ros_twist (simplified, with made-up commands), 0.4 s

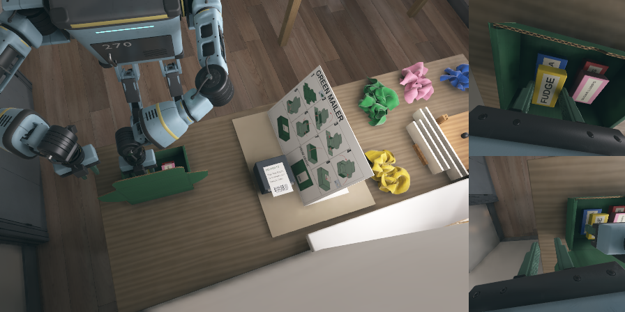R 514 -195 184, 6 -1 -100, -25 97 -3, 28. L 518 -47 71, 21 1 -98, -6 100 -1, 44. Base. Camera 875 134 1095, -34 14 -93, 21 98 7

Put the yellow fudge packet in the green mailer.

right_twist: {linear: {x: 0.046, y: 0.021, z: 0.038}, angular: {x: -0.03, y: 0.07, z: 0.71}}
right_gripper: {position: 0.022}
left_twist: {linear: {x: 0.002, y: 0.000, z: -0.062}, angular: {x: 0.00, y: 0.00, z: 0.00}}
left_gripper: {position: 0.061}
cmd_vel: {linear: {x: 0.000, y: 0.000}, angular: {z: 0.000}}
